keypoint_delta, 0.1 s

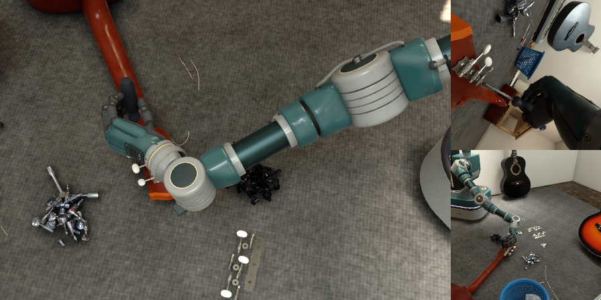R -104 862 531, -5 24 97, -100 6 -6, 18, tips 3 29 123, 21 60 125, 4 63 126, -13 65 123, -28 60 109. Camera 1004, 7 88 46, 100 -8 0

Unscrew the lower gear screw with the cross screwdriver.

R512502501462504499491501496t506523493i499490497m500493498r501495499l500500500
